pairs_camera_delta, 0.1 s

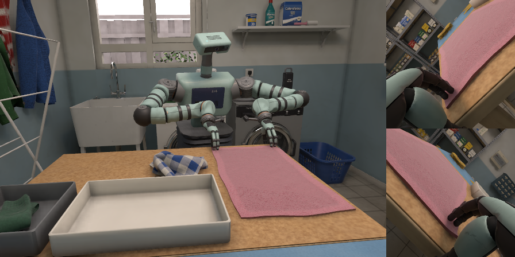R 91 81 1017, 5 100 -3, 10 -3 -99, 63, tips 13 1 105, 18 77 105, 4 78 105. L 330 69 1038, 6 100 -3, -10 4 99, 58, tips 13 -4 105, 18 -75 106, 3 -75 105. Base. Camera 1161, -2 -97 -25

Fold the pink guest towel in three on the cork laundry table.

R: position x=+0 y=+0 z=+3 rotation rx=+0.4 ry=+0.0 rz=+0.0 grip=-18 thumb thumb_x=+0 thumb_y=+3 thumb_z=+0 index index_x=+0 index_y=-7 index_z=+1 middle middle_x=+0 middle_y=-5 middle_z=+0 | L: position x=+0 y=+2 z=+4 rotation rx=+0.7 ry=+0.0 rz=+0.1 grip=-17 thumb thumb_x=+0 thumb_y=-5 thumb_z=+0 index index_x=+0 index_y=+3 index_z=+0 middle middle_x=+0 middle_y=+3 middle_z=+0 | base forward=+0 left=+0 turn_left=+0.0
